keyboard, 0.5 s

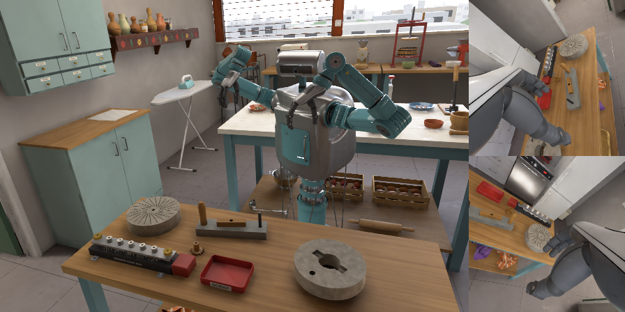R -40 338 1369, -1 100 0, -69 0 -73, 61, tips 15 9 124, 21 84 126, 4 85 125. L 221 352 1062, 0 100 0, 95 0 30, 81, tips 15 0 125, 21 -95 126, 4 -97 125. Base. Camera 756, -3 40 92, 100 7 0

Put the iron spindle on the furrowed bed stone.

R> d14 f73 s2 q16 x28 thumb 0 8 0 index 0 -12 0 middle 0 -11 0 L> a30 f54 w26 e20 z2 thumb 0 13 -2 index 0 -7 -2 middle 0 -3 0
